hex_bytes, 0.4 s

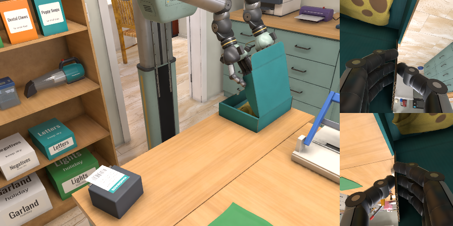R 253 517 1032, 33 82 -46, 85 -5 52, 0, tips 0 -9 144, 23 5 145, 0 7 146, -23 7 146. L 411 518 1172, 39 83 -40, 66 5 75, 0, tips 0 8 143, 23 -7 145, 0 -9 146, -23 -9 146. Base. Camera 706, -4 52 85, 100 7 0

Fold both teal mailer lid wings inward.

92E7D482B7AE61880CFED80080080080080080080080080080080080092582A8298496127F3FFE800800800800800800800800800800800800800800800
